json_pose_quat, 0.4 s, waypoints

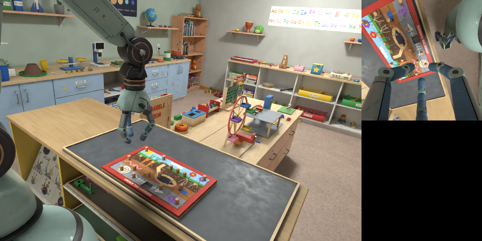R -76 -357 178, 0 0 -100, 77 63 0, 34, tips 0 -25 147, 22 13 147, -22 12 147. Base. Camera -556 89 511, 53 -76 -39, -80 -60 8
{"arm": {"position": [-0.076, -0.357, 0.178], "rotation": [0.000, 0.428, 0.904, 0.001], "gripper": 0.034, "thumb": [0.000, -0.025, 0.147], "index": [0.022, 0.013, 0.147], "middle": [-0.022, 0.012, 0.147]}, "base": [0.000, 0.000, 0.000]}

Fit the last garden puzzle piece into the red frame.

{"done": true}
